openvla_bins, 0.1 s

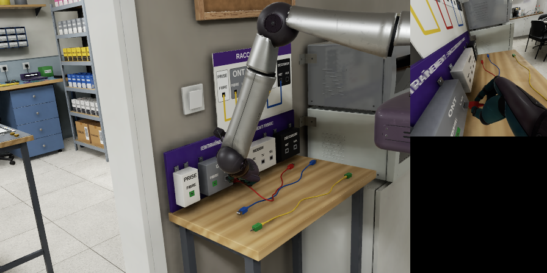R 96 132 1237, -31 53 79, 86 -20 47, 4, tips 15 32 124, 16 57 125, 6 45 63, -10 43 57, -22 42 51. Base. Camera 522, -8 -96 -26

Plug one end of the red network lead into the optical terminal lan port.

127 128 129 128 128 128 0 128 128 128 128 128 128 128 128 128 128 128 128 128 128 128 128 128 128
